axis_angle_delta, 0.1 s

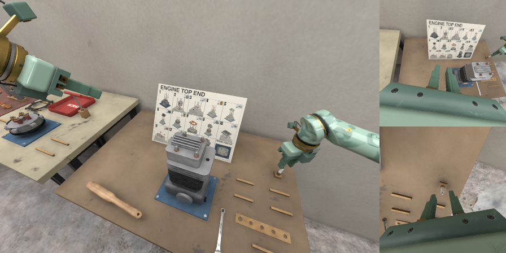R 500 -379 87, 2 -1 -100, 17 -98 1, 31. L 492 236 405, 59 -40 -70, -57 -82 0, 15. Base. Head 0 41. Camera 180 0 568, 75 0 -66, 0 -100 0

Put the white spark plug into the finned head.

right position: 0.0 0.1 -1.9; rotation: 0.31 0.91 0.29 0.2
left position: 0.0 0.0 0.0
base: 0.0 0.0 0.0
